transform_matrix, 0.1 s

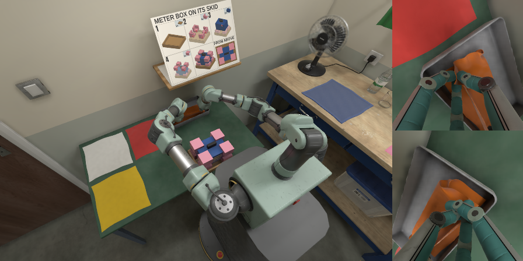R 695 -94 51, 42 -1 -91, -91 1 -42, 17, tips 0 12 140, 0 -15 141, 22 6 134. L 697 105 44, 41 0 -91, 91 -1 41, 1, tips 0 7 148, 7 -6 148, -6 -6 148. Base. Camera -51 368 993, 51 -29 -81, -50 -87 0
right matrix: -0.009 -0.909 0.417 0.695 -1.000 0.005 -0.009 -0.094 0.006 -0.417 -0.909 0.051; gripper: 0.017; thumb: 0.000 0.012 0.140; index: 0.000 -0.015 0.141; middle: 0.022 0.006 0.134
left matrix: 0.005 0.912 0.410 0.697 1.000 -0.006 0.001 0.105 0.003 0.410 -0.912 0.044; gripper: 0.001; thumb: 0.000 0.007 0.148; index: 0.007 -0.006 0.148; middle: -0.006 -0.006 0.148
base: 0.000 0.000 0.000

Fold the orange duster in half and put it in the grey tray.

right matrix: -0.008 -0.909 0.417 0.696 -1.000 0.004 -0.009 -0.096 0.007 -0.417 -0.909 0.052; gripper: 0.011; thumb: 0.000 0.001 0.141; index: -0.006 -0.007 0.136; middle: 0.007 -0.001 0.137
left matrix: 0.004 0.912 0.411 0.697 1.000 -0.006 0.002 0.104 0.005 0.411 -0.912 0.044; gripper: 0.000; thumb: 0.000 0.008 0.145; index: 0.006 -0.004 0.145; middle: -0.006 -0.003 0.144
